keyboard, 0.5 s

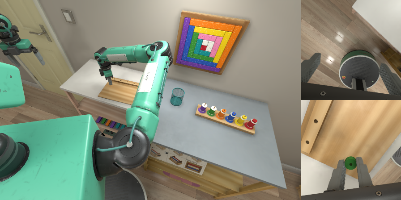R -263 664 698, 0 100 1, 39 1 -92, 21. L -627 458 614, 0 100 0, 98 0 17, 110. Base. Camera 753, 2 77 63, 100 -2 0

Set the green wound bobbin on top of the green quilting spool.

R> d102 r44 s32 x4 L> d1
